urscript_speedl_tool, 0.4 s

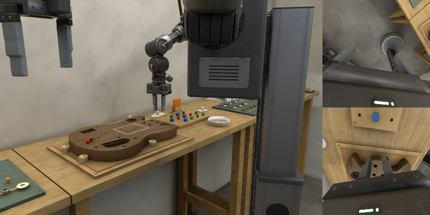R -13 331 1320, 0 100 0, 90 0 -43, 29. L -187 39 460, 0 100 0, 23 0 97, 110. Base. Camera 443, 0 24 97, 100 1 0

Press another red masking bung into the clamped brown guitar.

speedl(in_tool([0.234, 0.061, 0.017, 0.00, 0.00, 0.00]), a=5) # right
rq_move(187) # right
speedl(in_tool([0.000, 0.000, 0.000, 0.00, 0.00, 0.00]), a=5) # left
rq_move(0) # left
set_base([0.000, 0.000, 0.000])
